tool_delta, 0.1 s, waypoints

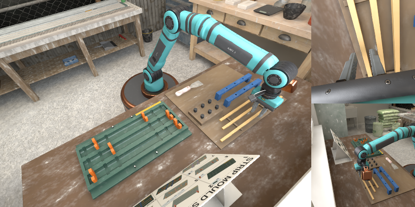R 428 635 481, 0 100 0, -54 0 84, 28. Base. Camera 695, -7 74 67, 100 9 0

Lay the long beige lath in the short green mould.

R502501522500500500500 B500500500
